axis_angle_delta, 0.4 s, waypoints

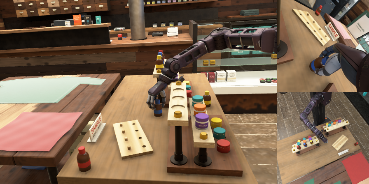R 497 -412 47, 0 0 -100, 97 24 0, 37, tips 13 11 105, 20 59 106, 5 61 106, -8 34 56, -18 33 50. Base. Camera 742 529 477, -16 -93 -34, -98 19 -7

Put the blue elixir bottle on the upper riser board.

position: 0.0 0.0 0.3; rotation: 0.35 0.38 0.86 0.4; gripper: 1.9; thumb: 0.1 1.6 -0.2; index: -0.2 -0.6 -0.1; middle: 0.0 -0.8 -0.2; ring: 0.0 0.0 -0.3; little: 0.0 0.0 -0.2
base: 0.0 0.0 0.0
